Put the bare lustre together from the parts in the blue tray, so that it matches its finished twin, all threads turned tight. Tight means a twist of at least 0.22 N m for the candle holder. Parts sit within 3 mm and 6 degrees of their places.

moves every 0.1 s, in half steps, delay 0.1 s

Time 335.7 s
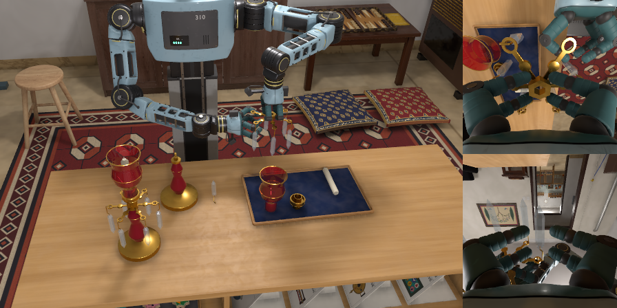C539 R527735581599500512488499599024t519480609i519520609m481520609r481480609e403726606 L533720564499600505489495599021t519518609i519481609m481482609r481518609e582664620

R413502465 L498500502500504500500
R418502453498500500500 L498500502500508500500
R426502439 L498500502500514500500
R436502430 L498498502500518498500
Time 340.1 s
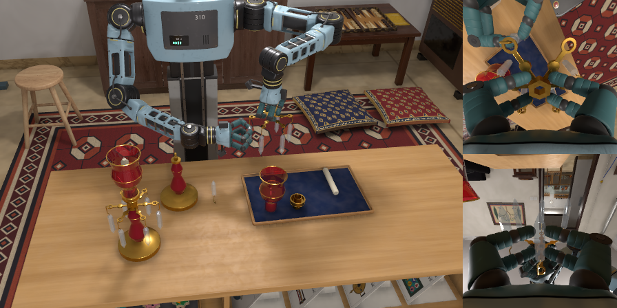C539 R520735563600500506494500600010t519487609i519513609m481513609r481487609e402723601 L533720564503600504543495590021t519518609i519481609m481482609r481518609e582665619

L496500504500496500500
L496502510500490500500
L495502516500482500500
L495500520498474500500
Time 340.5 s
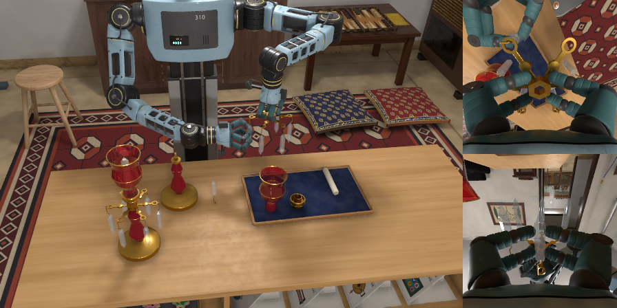C539 R520735563600500506494500600010t519487608i519513609m481513609r481487609e402723601 L533720564502600504542495591021t519518609i519481609m481482609r481518609e582665619

L493500524500466500500
L491500528500460500500
L491500528500456500500i501513492m501512491r501488492
L489500528500456498500i501513492m501512491r501488492
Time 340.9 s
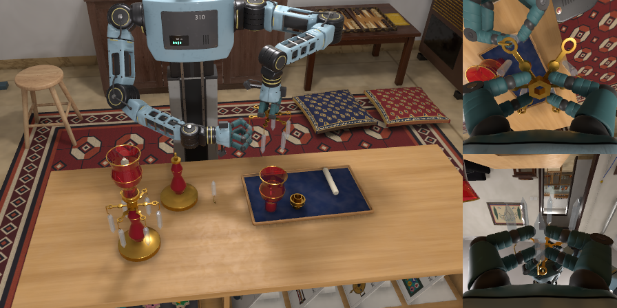C539 R520735563600500506494500600010t519487608i519513609m481513609r481487609e402724601 L532720568501600504526495596021t519518609i519481609m481482609r481518609e583665621

L487498526500456498500i501513492m501512491r501488492
L487498526500456500500i501513492m501512491r501488492
L485498524500454500500i501513492m501512491r501488492
L485500524500454500500i501513492m501512491r501488492
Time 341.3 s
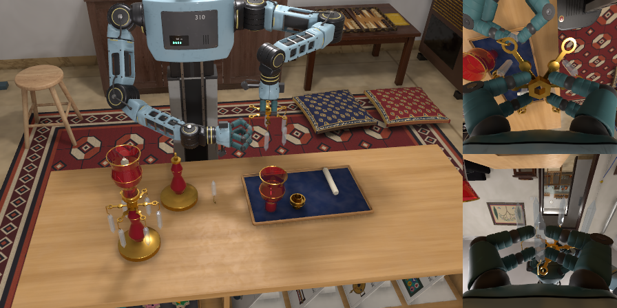C539 R520735563600500506494500600010t519487608i519513609m481513609r481487609e402723601 L530720572501600505502495600021t519518609i519481609m481482609r481518609e584665623

L483500521500454500500i501513492m501512491r501488492e502492502
L481500521500456500500i501513492m501512491r501488492e502492500
L479500519500456500500i501513492m501512491r501488492e500494500
L479500519500456500500i501513492m501512491r501488492e500496498
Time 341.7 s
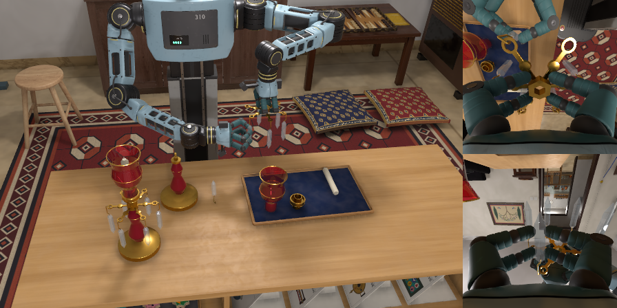C539 R520735563600500506494501600010t519487608i519513608m481513609r481487609e402723602 L528720575499600505477495597021t519518609i519481609m481482609r481518609e584665624

L479500517500458500500i501513492m501512491r501488492e500498498
L481500515500462500500i501513492m501512491r501488492e498498498
L486498512500470500500i501513492m501512491r501488492e498496496
L488498508500478500500i501513492m501512491r501488492
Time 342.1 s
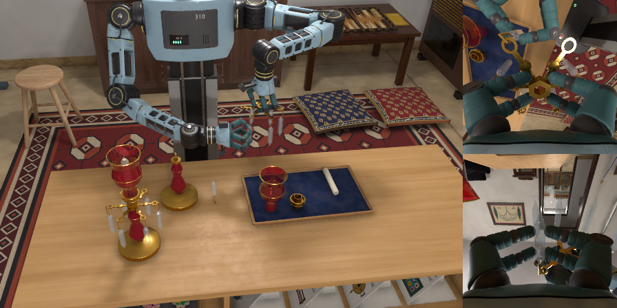C539 R520735563600500506494500600010t519487608i519513608m481513609r481487609e402723602 L525720577498600504455495589021t519518609i519481609m481482609r481518609e584665624

Li501513492m501512492r501488492
hold
hold
Rt500501499i500497498m500497498r500504496
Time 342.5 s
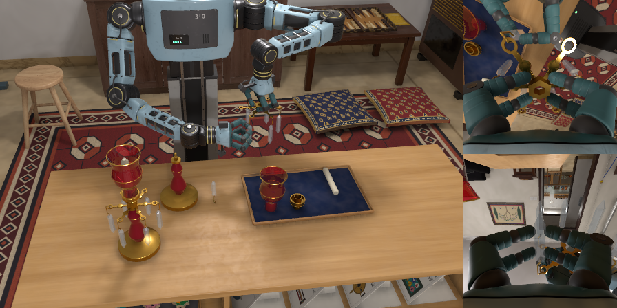C539 R520735563600500506494501600010t519487608i519513608m481513609r481487609e402723602 L524720578498600504446495584021t519518609i519481609m481482609r481518609e584665624

hold
hold
hold
R500500502
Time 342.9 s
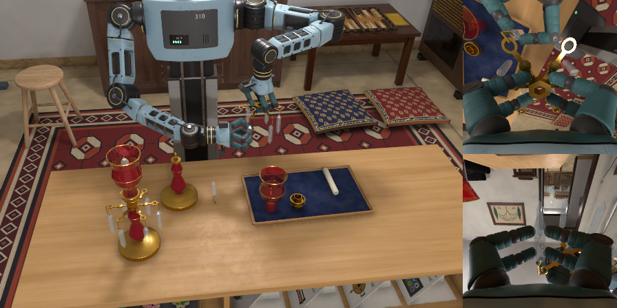C539 R520735563600500506494500600010t519487608i519513609m481513609r481488608e402723602 L524720578498600504446495584021t519518609i519481609m481482609r481518609e584665624

hold
R502500502
hold
hold
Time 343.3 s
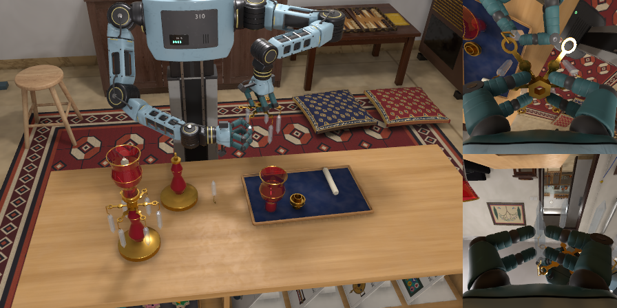C539 R520735563600500506494500600010t519487608i519513609m481513608r481488608e402723602 L524720578498600504446495584021t519518609i519481609m481482609r481518609e584665624

hold
hold
Rt500502500r500503498
hold
R500502500
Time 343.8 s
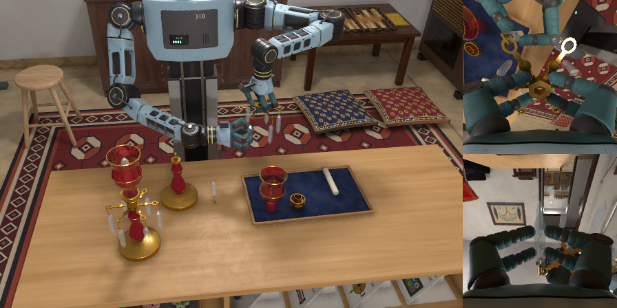C539 R520735563600500506494500600010t519487609i519513609m481513608r481487608e403723602 L524720578498600504446495584021t519518609i519481609m481482609r481518609e584665624

Ri500498499r500503499
Rt500500499i500499500m500499500r500501500
R498502502t500499500i500501500m500501500r500499500
Rt500498500i500502500m500502500r500498500
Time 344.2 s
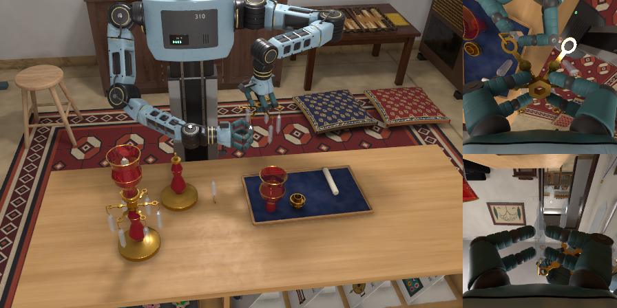C539 R521735562600500506494501600011t519487609i519514609m481514609r481487608e403723602 L524720578498600504446495584021t519518609i519481609m481482609r481518609e584665624

Rt500498500
hold
Rt500495500i500504500m500504500r500496500
Rm500504500r500496500
